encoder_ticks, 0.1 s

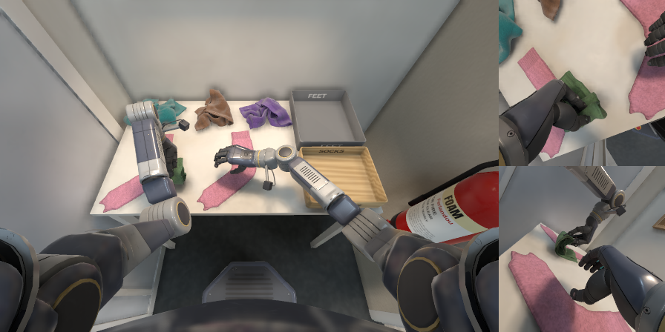R joints 22 32 -64 60 107 -45 -91, 494 89 865, 12 56 -82, 17 80 57, 50, tips 15 14 125, 21 79 126, 4 79 125, -13 80 122, -27 82 110. L joints -2 37 22 66 -15 -105 -14, 474 276 875, -66 -5 -75, -75 -6 66, 6, tips 14 -30 126, 21 -49 125, 4 -53 124, -12 -49 122, -27 -49 109. Torso joints 662. Base. Head 0 58. Camera 103 0 1508, 53 0 -85, 0 -100 0
2293,2412,1322,2726,3262,1532,1015,50,15,14,125,21,79,126,4,79,125,-13,80,122,-27,82,110,2025,2470,2302,2801,1880,857,1886,6,14,-30,126,21,-49,125,4,-53,124,-12,-49,122,-27,-49,109,662,0,0,2048,2047,2708

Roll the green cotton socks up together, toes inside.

2292,2412,1322,2725,3262,1532,1015,50,15,14,125,21,79,126,4,80,125,-13,80,122,-27,82,110,2026,2475,2301,2795,1880,859,1887,0,17,-52,119,20,-41,122,4,-51,123,-13,-48,121,-27,-49,109,662,0,0,2048,2047,2708
